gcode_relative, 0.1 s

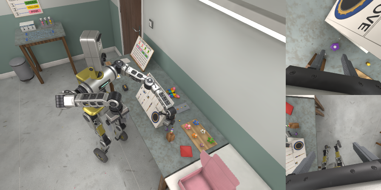R 470 -222 466, 0 0 -100, -17 -99 0, 110. L 600 177 63, -3 0 -100, 6 100 -1, 48. Base. Camera 913 -583 1296, -41 55 -73, 80 60 0

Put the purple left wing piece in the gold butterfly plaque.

T2 G91 G1 X-0.1 Y0.6 Z-6.2
